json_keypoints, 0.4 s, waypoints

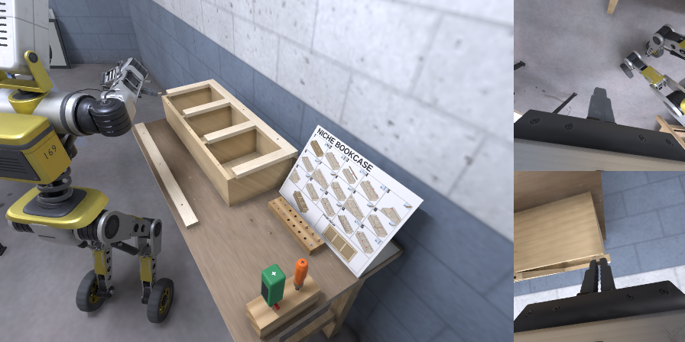R 603 -63 167, 56 -66 -50, 77 64 0, 6. L 330 298 252, -1 0 -100, -82 -57 1, 0. Base. Camera -607 -742 810, 74 10 -66, 15 -99 1
{"right": {"points": [536.6, 16.4, 226.7, 593.2, -71.6, 166.5, 613.3, -54.7, 166.5]}, "left": {"points": [330.8, 298.2, 372.2, 321.8, 292.3, 252.3, 338.1, 303.8, 252.1]}, "base": [0.0, 0.0, 0.000]}

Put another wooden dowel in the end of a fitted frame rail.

{"right": {"points": [544.7, 7.1, 222.0, 604.0, -78.7, 161.9, 619.3, -65.8, 161.9]}, "left": {"points": [330.6, 298.4, 372.2, 321.6, 292.5, 252.3, 338.0, 304.0, 252.1]}}
